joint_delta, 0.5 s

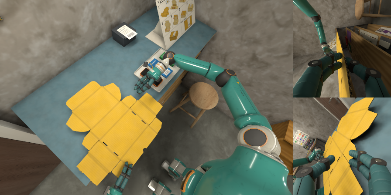R joints 65 70 -39 79 145 -65 56, 571 -199 924, 10 93 -35, 63 -33 -70, 30, tips 0 -25 146, 12 23 147, -12 23 147. L joints 14 46 -8 119 118 -49 -89, 379 108 840, 22 -97 -10, 17 14 -97, 3, tips 0 13 145, 12 -7 147, -12 -7 146. Torso joints 407. Base. Camera 385 80 1552, 19 -39 -90, -78 -62 11

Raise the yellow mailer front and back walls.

R461472549489480506592500t500500500i500500500m500500500 L493428517447497452312497t500475487i500521490m500517491 T501 B500500500
